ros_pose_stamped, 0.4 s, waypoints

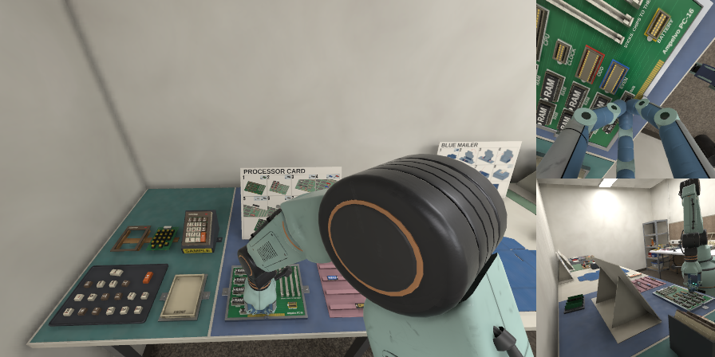R 338 219 38, -1 0 -100, -100 3 1, 0, tips 0 -7 148, 7 4 148, -7 4 148. Base. Camera 62 207 690, 83 -3 -56, -4 -100 0
pose: {position: {x: 0.3376, y: 0.2186, z: 0.0377}, orientation: {x: 0.695, y: -0.719, z: -0.002, w: 0.003}}
gripper: {position: 0.0001}
thumb: {thumb_x: 0.0000, thumb_y: -0.0072, thumb_z: 0.1477}
index: {index_x: 0.0073, index_y: 0.0043, index_z: 0.1478}
middle: {middle_x: -0.0073, middle_y: 0.0044, middle_z: 0.1480}
base: {forward: 0.0000, left: 0.0000, turn_left: 0.000}

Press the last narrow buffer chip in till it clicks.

pose: {position: {x: 0.3377, y: 0.2189, z: 0.0265}, orientation: {x: 0.695, y: -0.719, z: -0.002, w: 0.003}}
gripper: {position: 0.0003}
thumb: {thumb_x: 0.0000, thumb_y: -0.0012, thumb_z: 0.1445}
index: {index_x: 0.0012, index_y: 0.0003, index_z: 0.1438}
middle: {middle_x: -0.0003, middle_y: 0.0003, middle_z: 0.1440}
base: {forward: -0.0001, left: 0.0000, turn_left: 0.000}
